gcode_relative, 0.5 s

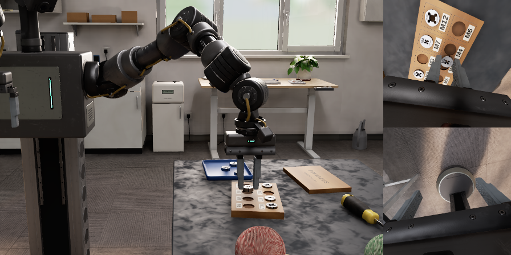R 457 21 1026, 0 0 -100, 0 -100 0, 110. L 541 636 896, 4 0 -100, 0 -100 0, 24. Camera 1479 470 1243, -97 3 -22, 3 100 0

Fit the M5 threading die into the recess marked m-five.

T1 G91 G1 X0.0 Y-0.1 Z0.0
T2 G91 G1 X-54.8 Y6.8 Z-3.8 A-0.1 B-6.5 C0.0 S12.7
